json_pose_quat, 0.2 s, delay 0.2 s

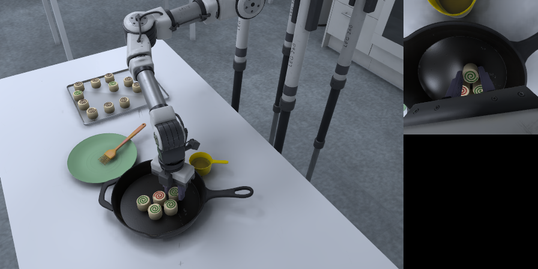R 675 324 780, 0 0 -100, -51 86 1, 36. Base. Camera 921 905 1590, -37 -63 -68, -87 50 0
{"arm": {"position": [0.675, 0.324, 0.780], "rotation": [0.001, 0.263, -0.965, -0.003], "gripper": 0.036}, "base": [0.000, 0.000, 0.000]}

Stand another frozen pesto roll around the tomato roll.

{"arm": {"gripper": 0.042}}
